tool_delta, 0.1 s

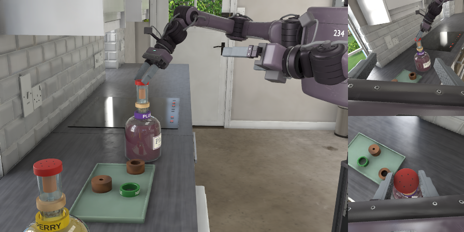R -110 247 1289, -56 74 -36, -54 0 84, 46. L 165 119 876, -65 7 75, 73 34 60, 110. Camera 1441, 0 28 96, 100 -1 0

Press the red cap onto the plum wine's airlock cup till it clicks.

R494500506500500500487 L500500500500500500500
